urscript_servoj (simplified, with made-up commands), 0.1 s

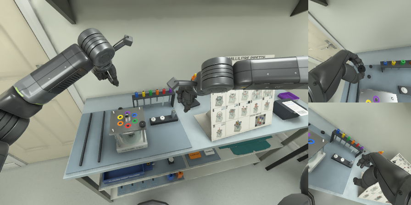R joints 128 58 -118 132 -110 72 -99, 415 -219 1053, 0 0 -100, 100 -9 0, 40, tips 15 19 124, 24 74 125, 7 74 125, -10 40 66, -21 39 60. L joints 87 19 -65 90 46 -101 87, 574 49 1099, 10 -19 -98, -90 -43 -1, 18, tips 14 -30 124, 24 -63 126, 6 -62 124, -10 -43 56, -22 -42 51. Torso joints 307. Base. Head -13 41. Camera 90 -20 1403, 71 -16 -68, -22 -98 1
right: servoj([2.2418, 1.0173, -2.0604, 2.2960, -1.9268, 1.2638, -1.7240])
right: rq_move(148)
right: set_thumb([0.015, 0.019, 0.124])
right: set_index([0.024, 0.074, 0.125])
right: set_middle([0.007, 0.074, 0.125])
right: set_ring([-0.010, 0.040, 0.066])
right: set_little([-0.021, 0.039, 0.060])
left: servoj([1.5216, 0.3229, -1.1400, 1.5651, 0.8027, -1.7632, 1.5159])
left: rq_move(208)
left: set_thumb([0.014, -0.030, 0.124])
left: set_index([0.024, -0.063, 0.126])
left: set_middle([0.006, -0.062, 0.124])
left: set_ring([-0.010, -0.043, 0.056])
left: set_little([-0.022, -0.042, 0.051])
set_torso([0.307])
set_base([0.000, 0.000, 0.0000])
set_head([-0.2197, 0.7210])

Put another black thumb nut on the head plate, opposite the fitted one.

right: servoj([2.2388, 1.0165, -2.0622, 2.2953, -1.9307, 1.2617, -1.7225])
right: rq_move(147)
right: set_middle([0.007, 0.075, 0.125])
left: servoj([1.5543, 0.3636, -1.2043, 1.7122, 0.8558, -1.9164, 1.7746])
left: rq_move(247)
left: set_thumb([0.017, -0.045, 0.119])
left: set_index([0.022, -0.052, 0.122])
left: set_middle([0.006, -0.059, 0.124])
left: set_ring([-0.010, -0.044, 0.056])
left: set_little([-0.021, -0.042, 0.051])
set_torso([0.308])
set_base([0.000, 0.000, -0.0002])
set_head([-0.2174, 0.7206])
